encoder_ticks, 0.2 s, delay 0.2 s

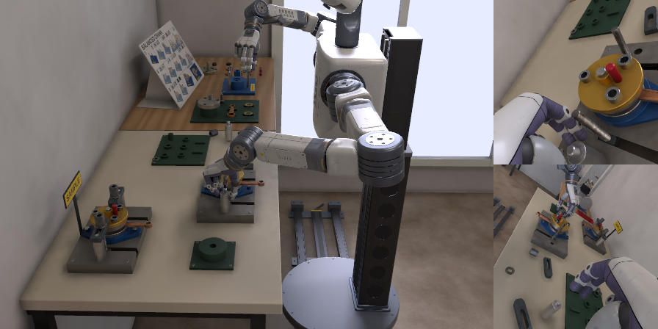R joints 95 95 -76 126 135 -69 -45, 347 -273 234, 5 21 -98, 24 95 22, 67, tips 15 6 124, 24 88 125, 6 87 125, -10 40 66, -21 39 59. L joints 77 98 -85 128 97 -46 -14, 396 337 82, -1 -4 -100, -77 64 -2, 28, tips 14 -23 125, 24 -66 126, 6 -67 125, -10 -43 56, -22 -42 51. Torso joints 647. Camera 279 1551 842, 4 -88 -48, -100 -4 -1
3134,3130,1180,3484,3589,1260,1537,67,15,6,124,24,88,125,6,87,125,-10,40,66,-21,39,59,2924,3166,1083,3505,3152,1526,1894,28,14,-23,125,24,-66,126,6,-67,125,-10,-43,56,-22,-42,51,647

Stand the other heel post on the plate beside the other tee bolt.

3054,2898,1126,3467,3402,1337,1597,51,15,11,124,24,83,125,6,83,125,-10,40,65,-22,39,60,2952,3188,1125,3494,3224,1479,1850,39,15,-20,125,24,-74,125,6,-73,125,-10,-42,63,-22,-39,59,647
